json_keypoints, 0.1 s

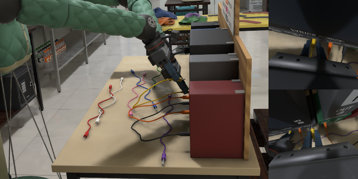R 872 -296 159, 50 0 -87, 0 -100 -1, 11. L 900 -151 61, 49 1 -87, 1 -100 -1, 23. Base. Camera 946 -1605 567, -16 93 -32, 99 15 -7
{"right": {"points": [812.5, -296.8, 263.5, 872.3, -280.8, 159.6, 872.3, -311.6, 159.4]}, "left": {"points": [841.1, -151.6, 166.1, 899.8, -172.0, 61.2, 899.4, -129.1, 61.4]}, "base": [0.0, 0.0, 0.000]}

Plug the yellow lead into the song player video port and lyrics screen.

{"right": {"points": [812.4, -295.5, 263.7, 872.1, -284.9, 159.7, 872.1, -304.9, 159.6]}, "left": {"points": [827.9, -150.1, 184.8, 887.4, -171.1, 80.6, 887.5, -128.3, 80.8]}, "base": [-0.2, 0.0, 0.000]}
